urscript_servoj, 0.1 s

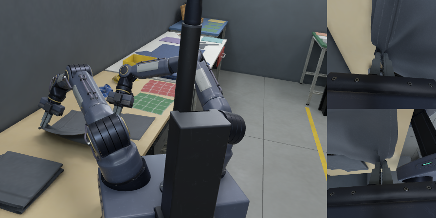R joints -13 68 32 66 -11 76 76, 423 136 992, -52 33 -78, -54 -84 0, 3. L joints 8 72 -21 38 -28 73 -33, 618 447 886, -18 43 -89, -51 -81 -28, 4. Torso joints 579. Base. Camera -805 302 1633, 87 -27 -42, -26 -96 8
servoj([-0.2184, 1.1913, 0.5536, 1.1554, -0.1925, 1.3337, 1.3248]) # right
rq_move(247) # right
servoj([0.1438, 1.2552, -0.3645, 0.6643, -0.4921, 1.2679, -0.5770]) # left
rq_move(245) # left
set_torso([0.579])
set_base([0.000, 0.000, 0.0000])

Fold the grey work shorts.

servoj([-0.2196, 1.1912, 0.5527, 1.1559, -0.1933, 1.3326, 1.3254]) # right
rq_move(255) # right
servoj([0.1442, 1.2547, -0.3645, 0.6649, -0.4925, 1.2659, -0.5770]) # left
rq_move(255) # left
set_base([0.000, 0.000, -0.0002])
